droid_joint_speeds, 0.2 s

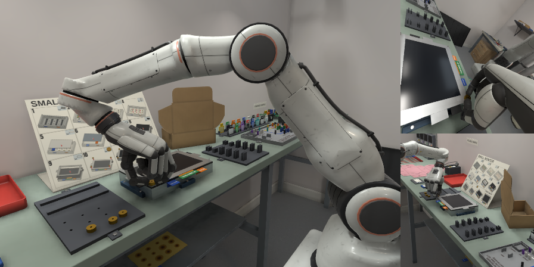R joints -30 32 75 -70 146 105, 518 190 39, -4 -4 -100, -69 -72 5, 0, tips 22 51 153, 26 83 156, 9 61 94, -14 58 84, -30 58 76. Torso joints 355. Base. Camera 11 531 339, 66 -70 -25, -73 -68 -2

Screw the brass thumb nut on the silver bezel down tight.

[0.32, 0.20, -0.31, 0.35, 0.53, 0.79, 1.00, 0.000, 0.000, 0.000, 0.000, 0.000, 0.000, 0.000, 0.003, -0.005, 0.000, 0.002, -0.005, -0.002, 0.002, -0.007, 0.000, 0.000, 0.000, 0.00]
